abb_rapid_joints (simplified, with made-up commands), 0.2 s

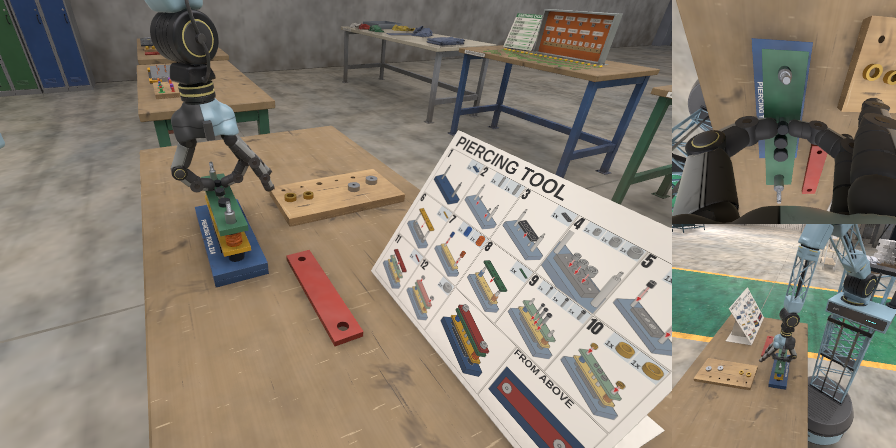R joints 15 44 -5 129 16 5 25, 515 -171 118, 2 -5 -100, 51 -86 5, 10, tips 0 -19 157, 30 108 171, 0 14 159, -30 95 177. Torso joints 735. Base. Camera -144 -483 471, 84 9 -54, 11 -99 1
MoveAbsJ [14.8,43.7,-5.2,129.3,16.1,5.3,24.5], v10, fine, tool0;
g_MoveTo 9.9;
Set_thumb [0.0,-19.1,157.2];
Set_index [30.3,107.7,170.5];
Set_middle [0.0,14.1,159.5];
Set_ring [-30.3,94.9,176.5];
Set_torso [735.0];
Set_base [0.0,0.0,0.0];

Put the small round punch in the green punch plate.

MoveAbsJ [15.1,44.5,-4.8,129.0,16.1,4.7,24.5], v40, fine, tool0;
g_MoveTo 0.0;
Set_thumb [0.0,-15.6,155.4];
Set_index [30.3,108.7,169.4];
Set_middle [0.0,6.4,155.6];
Set_ring [-30.3,94.8,176.6];
